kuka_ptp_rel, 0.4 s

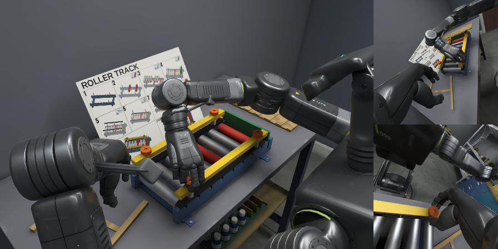R joints 116 -13 -83 57 136 -95 -81, 389 178 125, -1 1 -100, -93 38 1, 26, tips 15 26 124, 24 67 125, 6 67 125, -10 40 66, -21 39 60. L joints 138 86 -72 98 126 -99 -20, 360 402 281, 11 -13 -99, -63 76 -17, 38, tips 15 -20 124, 24 -73 125, 6 -73 125, -10 -40 66, -22 -39 60. Torso joints 143. Base. Camera -3 609 693, 57 -60 -56, -71 -70 2

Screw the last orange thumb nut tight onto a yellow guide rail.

R: PTP_REL {A1 1.49, A2 6.59, A3 -2.31, A4 10.69, A5 -0.55, A6 13.66, A7 16.45}
R: GRIP(8.4)
R: SET_thumb({thumb_x 1.9, thumb_y 17.6, thumb_z -5.9})
R: SET_index({index_x -0.8, index_y -6.6, index_z -2.6})
R: SET_middle({middle_x 0.0, middle_y -11.0, middle_z -4.1})
R: SET_ring({ring_x 0.1, ring_y -0.1, ring_z -3.3})
R: SET_little({little_x -0.3, little_y 0.0, little_z -2.5})
L: GRIP(38.2)
